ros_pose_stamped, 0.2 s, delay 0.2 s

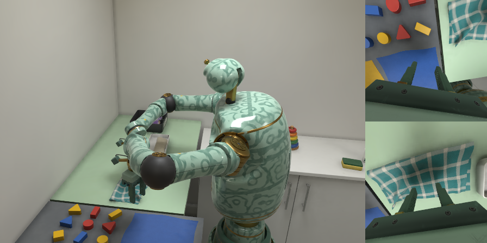R 494 -8 51, -1 0 -100, -3 -100 0, 48. L 420 235 118, 1 -1 -100, -40 -92 0, 46. Base. Camera 128 1188 857, 13 -91 -40, -99 -15 3
right_pose: {position: {x: 0.4944, y: -0.0081, z: 0.0514}, orientation: {x: -1.000, y: 0.017, z: 0.003, w: 0.001}}
right_gripper: {position: 0.0483}
left_pose: {position: {x: 0.4205, y: 0.2346, z: 0.1184}, orientation: {x: 0.979, y: -0.202, z: 0.006, w: 0.003}}
left_gripper: {position: 0.0464}
base: {forward: 0.0000, left: 0.0000, turn_left: 0.000}

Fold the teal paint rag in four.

right_pose: {position: {x: 0.5024, y: 0.0035, z: 0.0252}, orientation: {x: -1.000, y: 0.017, z: 0.000, w: 0.001}}
left_pose: {position: {x: 0.4013, y: 0.2636, z: 0.1363}, orientation: {x: 0.991, y: -0.133, z: 0.005, w: 0.000}}
base: {forward: 0.0002, left: 0.0000, turn_left: 0.000}
